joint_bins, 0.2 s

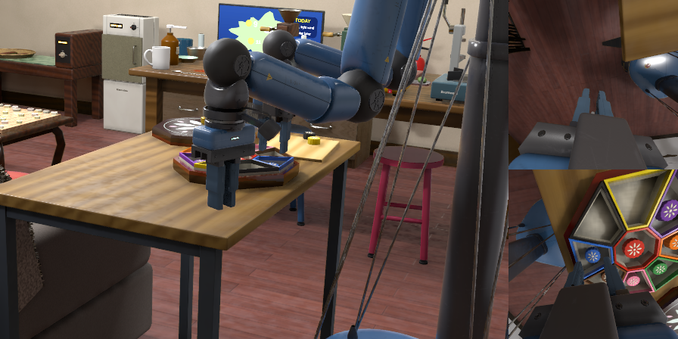R joints -43 0 106 0 -106 -44, 342 26 73, 0 0 -100, 100 -6 0, 39. L joints 58 5 105 0 -110 -86, 280 540 100, 0 0 -100, -47 -88 0, 16. Torso joints 681. Base. Camera -121 1678 480, 28 -92 -26, -95 -30 5

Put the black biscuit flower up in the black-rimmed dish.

142 120 145 127 116 123 107 128 128 128 128 128 128 44 128 128 128 128
